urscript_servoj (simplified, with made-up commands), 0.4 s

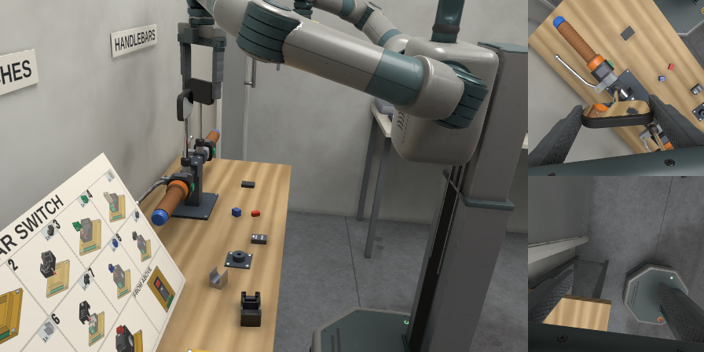R joints 144 72 -121 120 -66 101 135, 427 -425 298, 0 0 -100, -100 -2 0, 128. L joints 106 19 -86 77 103 -102 -62, 661 79 300, 0 0 -100, -85 53 0, 100. Torso joints 708. Base. Camera 388 1213 553, 8 -92 -39, -99 -11 6
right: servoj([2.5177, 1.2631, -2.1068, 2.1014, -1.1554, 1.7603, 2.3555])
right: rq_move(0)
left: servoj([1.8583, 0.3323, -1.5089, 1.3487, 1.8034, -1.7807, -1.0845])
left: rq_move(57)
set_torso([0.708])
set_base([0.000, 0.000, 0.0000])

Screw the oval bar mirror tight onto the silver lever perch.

right: servoj([2.5138, 1.2617, -2.1086, 2.0960, -1.1578, 1.7582, 2.3507])
left: servoj([1.8348, 0.3265, -1.4730, 1.3383, 1.7734, -1.8039, -1.9102])
left: rq_move(76)
set_base([0.000, 0.000, -0.0002])
